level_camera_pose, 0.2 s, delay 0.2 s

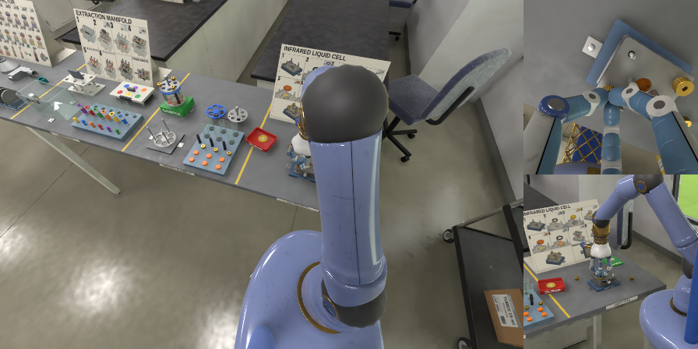R 142 626 444, -1 100 0, 95 1 -32, 4, tips 0 -11 146, 8 1 145, -9 6 147. Base. Camera 702, 0 85 53, 100 0 0
R536657361499600500595501468004t500500500i500500500m500500500 B500500500

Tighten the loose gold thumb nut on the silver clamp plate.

R535658361500600500539500408007i504509504m500498500
